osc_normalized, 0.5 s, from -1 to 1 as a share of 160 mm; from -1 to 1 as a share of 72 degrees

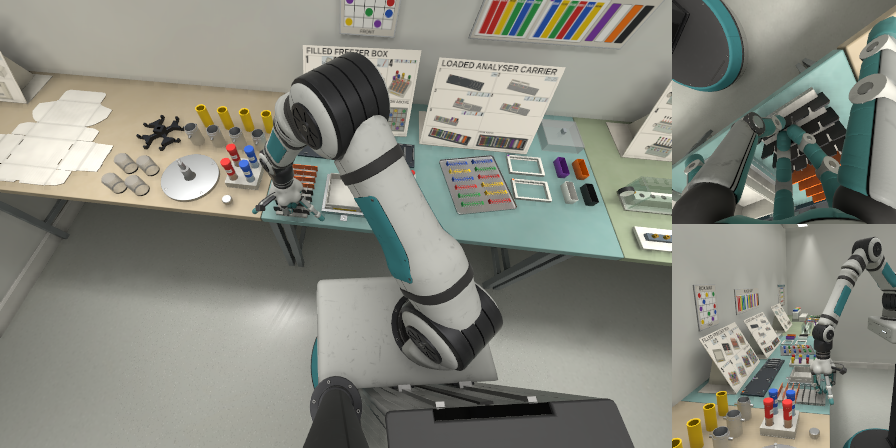R 487 315 43, 0 0 -100, 99 -17 0, 7, tips 0 -11 147, 112 -36 130, 7 9 147, -7 10 147, -112 -36 130. Base. Camera 6 186 855, 45 -2 -89, -5 -100 0

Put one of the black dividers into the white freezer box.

[-0.003, -0.002, -0.015, 0.000, 0.000, 0.000, 1.00, 0.000, 0.016, -0.007, -0.017, 0.007, 0.018, -0.013, -0.012, -0.009, 0.016, -0.016, -0.011, 0.017, 0.007, 0.017, 0.000, 0.000, 0.000]
